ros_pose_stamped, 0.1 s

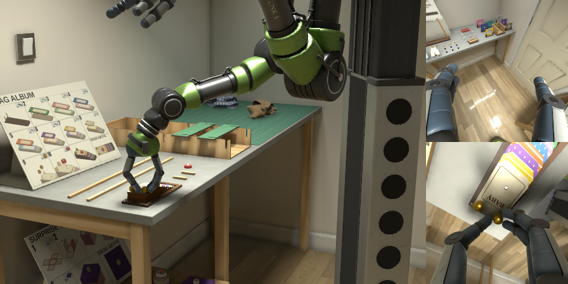R 487 -100 51, 0 0 -100, -98 -18 0, 17, tips 0 -17 146, 12 17 147, -12 16 147. L 489 419 523, 76 31 -57, 38 -92 1, 126, tips 0 75 145, 12 -74 147, -12 -74 147. Base. Camera 447 1435 547, -9 -97 -24, -100 10 0
right_pose: {position: {x: 0.4873, y: -0.1001, z: 0.0514}, orientation: {x: -0.768, y: 0.641, z: 0.000, w: 0.003}}
right_gripper: {position: 0.0166}
right_thumb: {thumb_x: 0.0000, thumb_y: -0.0172, thumb_z: 0.1458}
right_index: {index_x: 0.0115, index_y: 0.0169, index_z: 0.1466}
right_middle: {middle_x: -0.0115, middle_y: 0.0161, middle_z: 0.1468}
left_pose: {position: {x: 0.4895, y: 0.4190, z: 0.5228}, orientation: {x: -0.868, y: -0.175, z: -0.458, w: 0.085}}
left_gripper: {position: 0.1261}
left_thumb: {thumb_x: 0.0000, thumb_y: 0.0752, thumb_z: 0.1454}
left_index: {index_x: 0.0115, index_y: -0.0741, index_z: 0.1465}
left_middle: {middle_x: -0.0115, middle_y: -0.0741, middle_z: 0.1465}
base: {forward: 0.0000, left: 0.0000, turn_left: 0.000}

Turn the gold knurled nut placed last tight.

right_pose: {position: {x: 0.4872, y: -0.1000, z: 0.0513}, orientation: {x: -0.768, y: 0.641, z: 0.000, w: 0.003}}
right_gripper: {position: 0.0069}
right_thumb: {thumb_x: 0.0000, thumb_y: -0.0112, thumb_z: 0.1458}
right_index: {index_x: 0.0115, index_y: 0.0119, index_z: 0.1465}
right_middle: {middle_x: -0.0115, middle_y: 0.0111, middle_z: 0.1468}
left_pose: {position: {x: 0.4896, y: 0.4192, z: 0.5227}, orientation: {x: -0.868, y: -0.175, z: -0.458, w: 0.085}}
base: {forward: -0.0001, left: -0.0001, turn_left: 0.000}
